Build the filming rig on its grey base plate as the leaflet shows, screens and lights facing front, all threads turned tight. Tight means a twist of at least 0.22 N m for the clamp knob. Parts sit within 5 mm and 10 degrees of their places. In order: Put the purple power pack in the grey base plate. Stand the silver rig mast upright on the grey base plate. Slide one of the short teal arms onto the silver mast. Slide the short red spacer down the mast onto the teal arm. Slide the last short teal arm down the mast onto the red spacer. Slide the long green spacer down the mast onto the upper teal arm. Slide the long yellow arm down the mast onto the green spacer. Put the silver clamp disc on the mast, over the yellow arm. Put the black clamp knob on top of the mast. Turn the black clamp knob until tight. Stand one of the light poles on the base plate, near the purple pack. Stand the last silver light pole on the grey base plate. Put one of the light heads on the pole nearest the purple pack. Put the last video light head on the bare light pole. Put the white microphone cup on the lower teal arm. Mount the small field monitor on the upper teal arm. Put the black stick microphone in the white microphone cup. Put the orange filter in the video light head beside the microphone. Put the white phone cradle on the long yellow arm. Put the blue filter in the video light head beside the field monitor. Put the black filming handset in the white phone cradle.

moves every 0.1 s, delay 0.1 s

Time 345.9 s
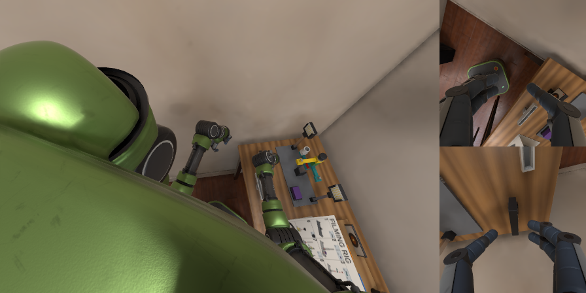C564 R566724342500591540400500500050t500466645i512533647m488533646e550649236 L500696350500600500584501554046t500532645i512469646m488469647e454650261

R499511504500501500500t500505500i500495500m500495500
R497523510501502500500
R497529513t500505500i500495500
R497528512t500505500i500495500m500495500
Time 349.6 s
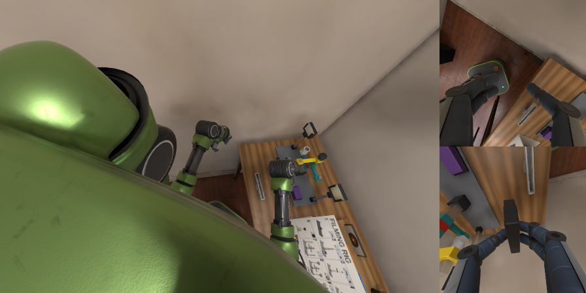C564 R575697320501593537400500502012t500486644i512515646m488515646e550652213 L500696350500600500584500554046t500532645i512469646m488469647e454650262

R545462467492498500500
R546465470493498500500
R548469475495497500500
R552475486498497500500
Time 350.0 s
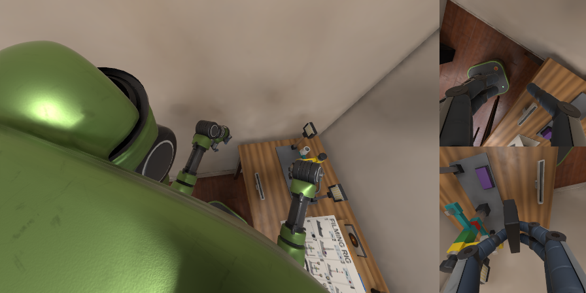C564 R592682306500596527400500500012t500486644i512515646m488515646e549652212 L500696350500600500584501554046t500532645i512469646m488469647e454650261

R556482496501496501500
R559489505505496501500t500522490i500479491
R560494510508495501500
R556500511510495500500
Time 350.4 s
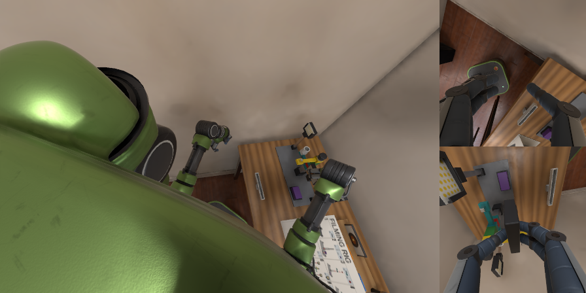C564 R611676304497596527400498495012t500486644i512515646m488515646e553652219 L500696350500600500584500554046t500532645i512469646m488469647e454650262

R548504508511496499500
R533508504509497499500
R520509501507498499500
R509508501
